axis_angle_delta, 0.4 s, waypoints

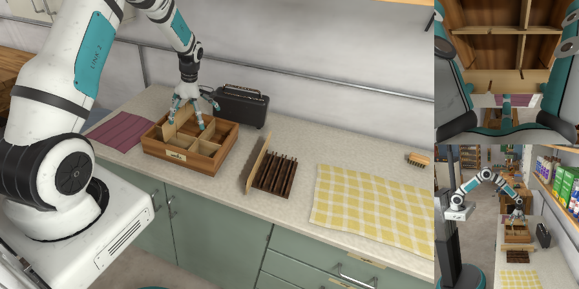R 628 166 166, 0 8 -100, -69 72 6, 150, tips 0 -119 127, 112 -37 129, 48 69 146, -27 37 150, -81 -24 146. Base. Camera -35 -370 717, 66 39 -64, 53 -85 2

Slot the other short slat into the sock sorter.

position: -0.1 -0.1 -1.5; rotation: 0.13 -0.99 -0.02 2.3; gripper: 13.5; thumb: 0.0 0.0 0.0; index: 0.0 0.0 0.0; middle: -0.2 0.5 -0.1; ring: 0.8 -1.2 -0.3; little: -0.4 0.4 -0.1
base: 0.0 0.0 0.0
